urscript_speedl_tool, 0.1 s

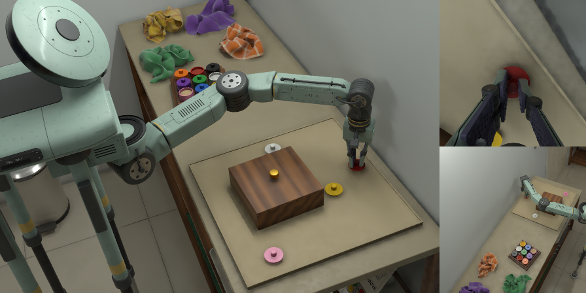R 275 1249 1322, 0 100 0, 94 0 -35, 14. Base. Camera 1290, -8 65 75, 99 12 0

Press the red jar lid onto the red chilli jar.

speedl(in_tool([0.000, 0.000, 0.000, 0.00, 0.00, 0.00]), a=5)
rq_move(254)
set_base([0.000, 0.000, 0.00])
